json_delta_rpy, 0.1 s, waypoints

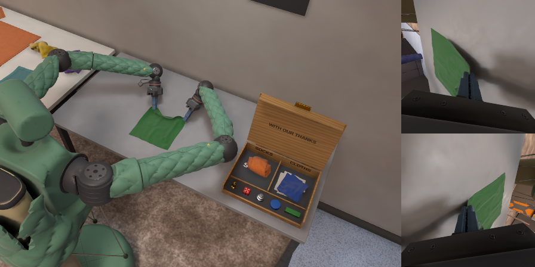R 782 -261 828, -60 29 -75, -78 1 62, 2. L 780 -65 828, -61 -27 -75, 78 0 -63, 2. Base. Camera -353 -814 2258, 58 23 -78, 42 -91 4

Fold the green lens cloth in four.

{"right": {"position": {"x": 1.3, "y": -1.3, "z": -0.9}, "rotation": {"roll": 0.6, "pitch": 2.2, "yaw": -0.2}, "grip": 0.00}, "left": {"position": {"x": 3.3, "y": 6.0, "z": -1.2}, "rotation": {"roll": 0.5, "pitch": 2.5, "yaw": -0.5}, "grip": 0.00}, "base": {"forward": 0.0, "left": 0.3, "turn_left": 0.0}}
